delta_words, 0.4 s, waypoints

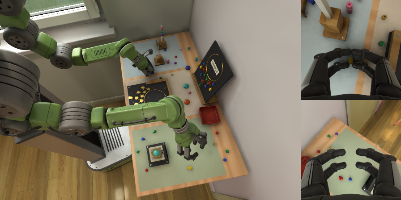R 130 689 112, 43 82 -38, -66 0 -75, 22, tips 18 -19 131, 18 19 130, -18 19 130, -18 -19 130. L -68 796 611, 41 90 15, 35 0 -94, 0, tips 18 7 131, 18 -6 131, -18 -11 131, -18 11 131. Base. Camera 804, -8 89 45, 100 8 0

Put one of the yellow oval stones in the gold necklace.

R right 0 open 1t500500500i500500500m500500500r500500500 L left 4 up 26 near 23 cw 5 open 1t500498498i500504498m500505498r500495498 B500500500
